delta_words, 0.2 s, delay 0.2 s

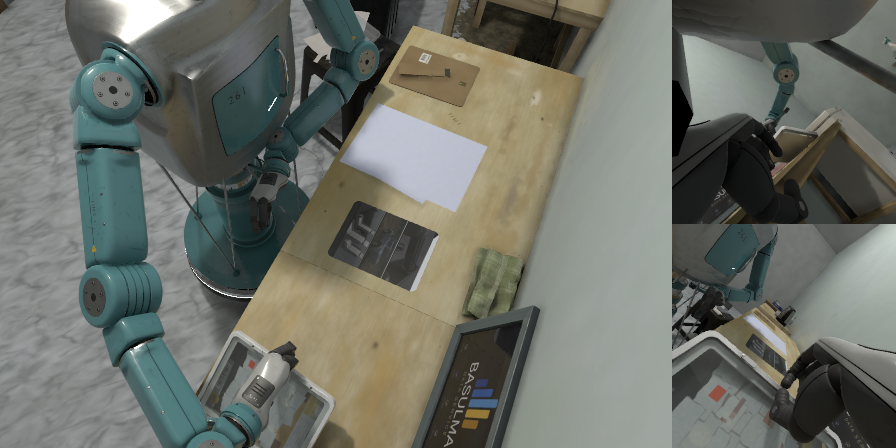R -92 846 184, 22 91 35, 51 -42 75, 0, tips 18 40 106, 18 58 108, 6 45 63. L -174 946 497, -9 61 -79, 7 79 61, 21, tips 17 -22 107, 17 -72 107, 6 -43 75. Camera 942, 0 88 48, 100 1 0

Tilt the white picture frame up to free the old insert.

R right 27 up 4 away 55 tipaway 1 ccw 3 tipright 1t501507496i501493496m500500500 L right 0 open 1t499499500i500500501m500500500
